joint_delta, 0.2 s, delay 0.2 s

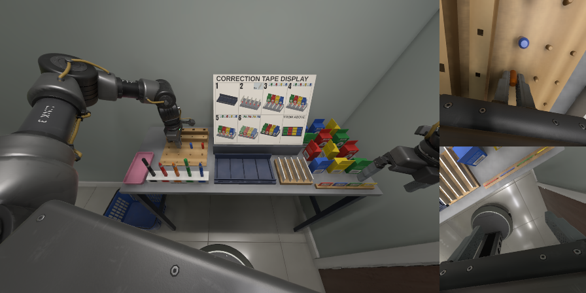R joints -39 135 32 120 -59 21 153, 445 -385 210, 0 0 -100, 0 -100 0, 110. L joints 99 40 -124 90 -62 7 65, 548 357 32, 0 0 -100, -97 -26 0, 13. Torso joints 754. Camera 125 21 597, 63 18 -76, 27 -96 0

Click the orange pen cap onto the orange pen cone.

R501499500501500500500500 L549513517540455519519487
